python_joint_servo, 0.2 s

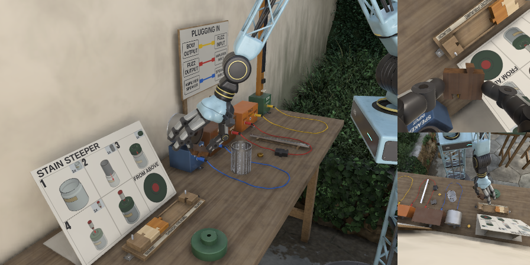R joints -14 27 -2 126 1 4 -22, 671 138 226, 40 8 -91, 75 54 38, 49, tips 0 -38 175, 30 95 176, 0 35 178, -30 94 176. Torso joints 650. Camera 452 1069 690, 21 -89 -40, -97 -22 -3
arm.servo_j([-0.250, 0.464, -0.027, 2.195, 0.021, 0.065, -0.379])
arm.gripper.move(0.049)
arm.move_thumb(0.000, -0.038, 0.175)
arm.move_index(0.030, 0.095, 0.176)
arm.move_middle(0.000, 0.035, 0.178)
arm.move_ring(-0.030, 0.094, 0.176)
torso.move(0.650)

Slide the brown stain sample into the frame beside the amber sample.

arm.servo_j([-0.244, 0.498, 0.001, 2.150, -0.113, 0.084, -0.515])
arm.gripper.move(0.034)
arm.move_thumb(0.000, -0.017, 0.170)
arm.move_middle(0.000, 0.004, 0.168)
